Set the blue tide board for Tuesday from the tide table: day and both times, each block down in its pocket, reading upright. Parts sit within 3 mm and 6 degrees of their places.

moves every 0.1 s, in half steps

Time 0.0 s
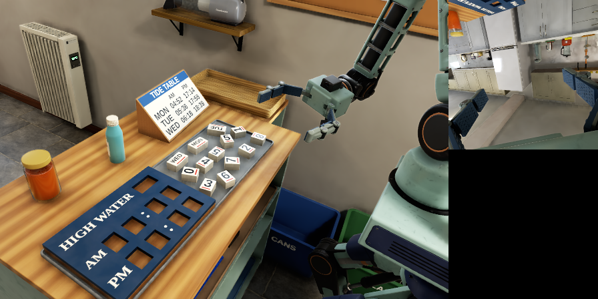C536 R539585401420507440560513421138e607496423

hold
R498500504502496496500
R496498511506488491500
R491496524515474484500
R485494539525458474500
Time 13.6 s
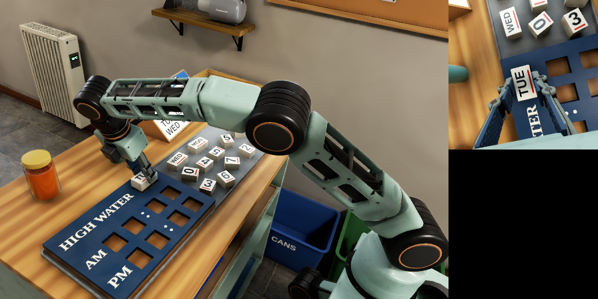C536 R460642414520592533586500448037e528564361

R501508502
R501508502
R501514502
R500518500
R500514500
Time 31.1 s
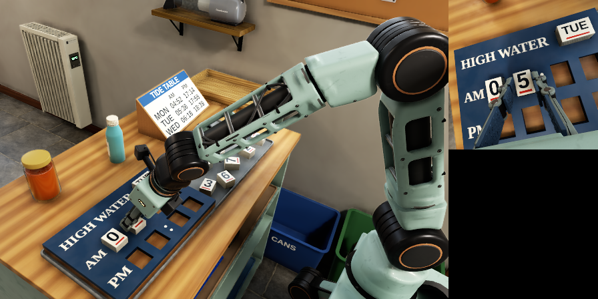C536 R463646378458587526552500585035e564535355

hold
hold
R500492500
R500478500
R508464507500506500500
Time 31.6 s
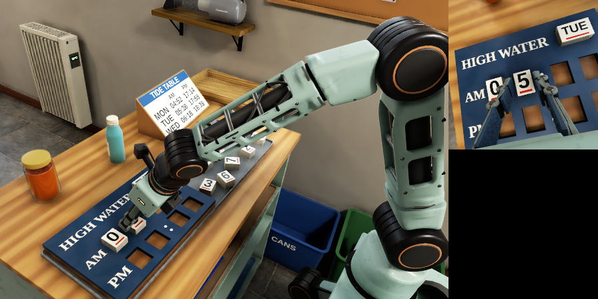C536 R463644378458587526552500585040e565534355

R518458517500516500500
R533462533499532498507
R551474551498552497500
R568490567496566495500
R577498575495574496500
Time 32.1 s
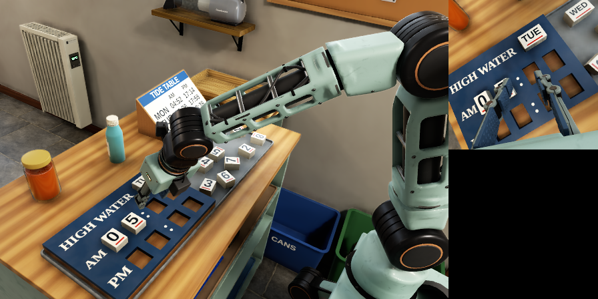C536 R474636389472588537580500560048e570532354

R579504578495576496500
R582508578495576496500
R581510577496574498500e486506518
R577510575496572498500
R565512566496562498500
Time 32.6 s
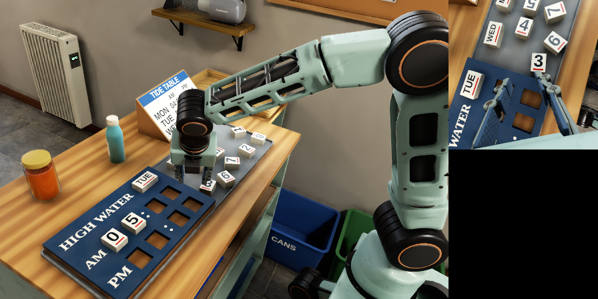C536 R496638409502591542600500494048e568533357

R550516550497548500500
R534518532498532501500
R518522517500516500500
R505518506
R501508502
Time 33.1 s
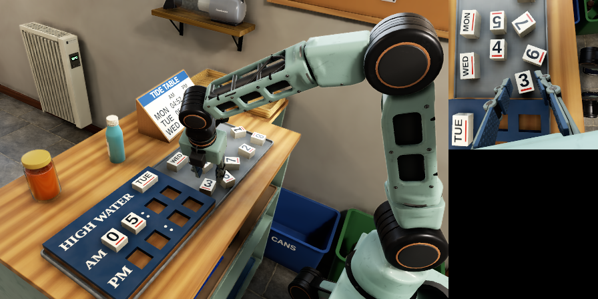C536 R504643417513591539595500469048e564535360

R500502500500500500500
hold
R500500500
R500504500
R500512503
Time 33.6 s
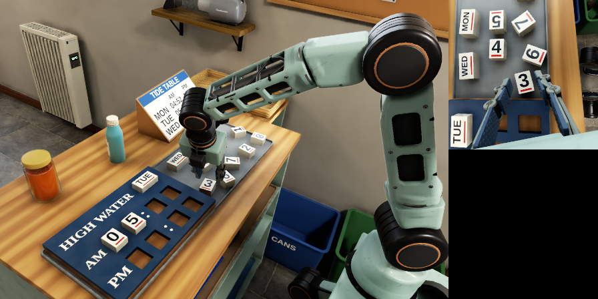C536 R504643417513591539595500469048e564535360

R500522503500502500500
R500528503
R500526500
R500522500
R500514500500500500483
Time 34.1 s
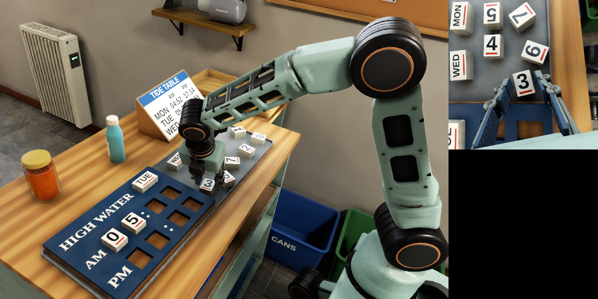C536 R504650418513591539595500468048e561536361

R500506500
hold
hold
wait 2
R499492498500500500495
R500478500
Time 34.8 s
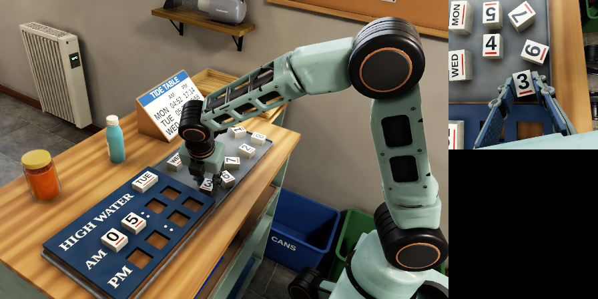C536 R504650418513591539595500468034e560537361

R496456498500496500500
R491436494500488500500
R480432483500474500500
R464446472500454500500
R448466461502436499500
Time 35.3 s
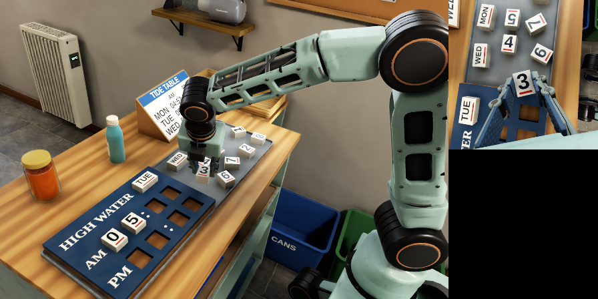C536 R499635414505591540599500488034e569533359

R438480451502422499500
R432490446500414500500
R430498448498412501500
R434502452498416501500
R439508456500422500500
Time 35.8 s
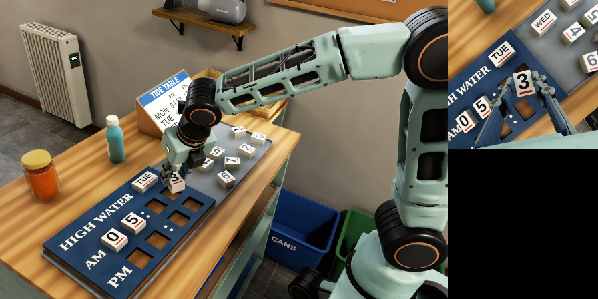C536 R481633401476591532579500561034e575531358

R451518465500438500500
R466532475498456501500
R480536487498474501500
R492534493
R499522498500498500500
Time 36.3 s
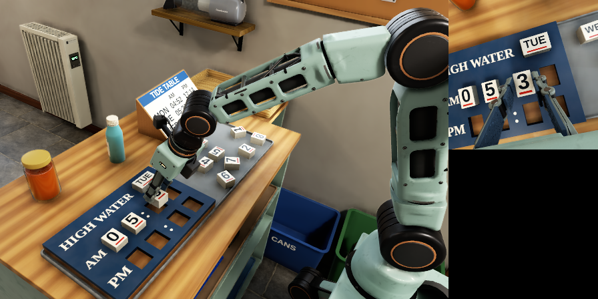C536 R473640395466591521553500585034e570532362

R502510499
hold
hold
hold
R497504500500498500500
R496510498
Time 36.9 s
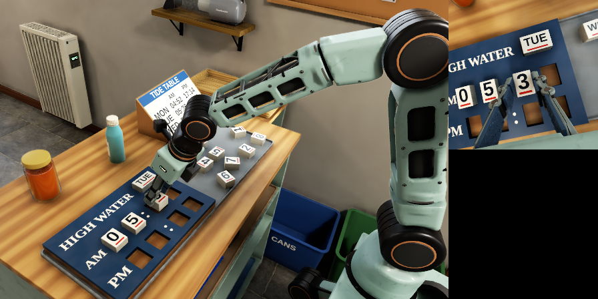C536 R473642395465591521552500585034e570533362

R497512500499498498500
R498512501
R498514501
R499518498
R502514499
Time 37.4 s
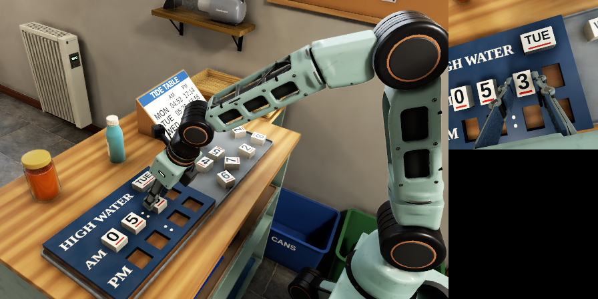C536 R472646395466592520551500586034e567534363

hold
hold
hold
R500502500500500500510
R500502500500500500506
R500502500
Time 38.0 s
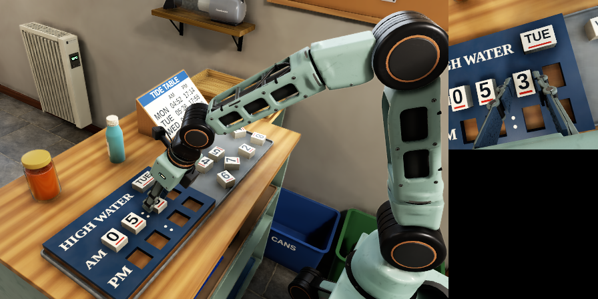C536 R472647395465592520551500586044e567534362

hold
R500494500
R500482500
R505468504500502500500
R513458510500504500500
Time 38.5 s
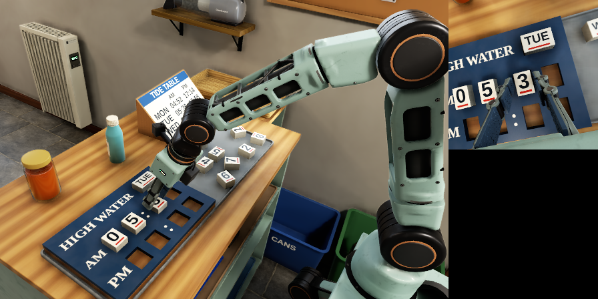C536 R473643395466592521552500586041e569533362

R531458524499508498507
R553470540499514498500
R572484556499520498500
R587494565499524498500
R594502572499526496500
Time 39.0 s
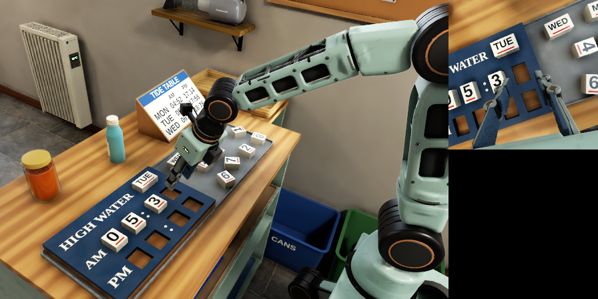C536 R488636407470592524564501577048e581529361

R597506572499526496500
R593510570498526497500
R585510563498524497500
R571514554499520498500
R554516542500514497500
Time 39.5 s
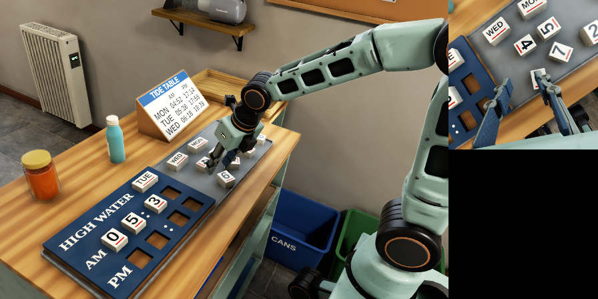C536 R512639424477593528579501561048e589528360

R534518525500508497500
R517520512
R505516504
R500508500
R500502500500502500500
